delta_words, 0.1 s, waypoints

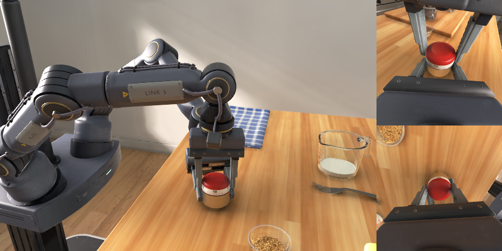R 51 389 579, 0 100 1, -100 0 5, 61. L 51 426 585, 10 42 -90, -99 0 -11, 61. Camera 1366, -1 40 92, 100 3 0

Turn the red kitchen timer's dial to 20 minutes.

R left 1 cw 10 close 13 L right 0 tipaway 1 close 13
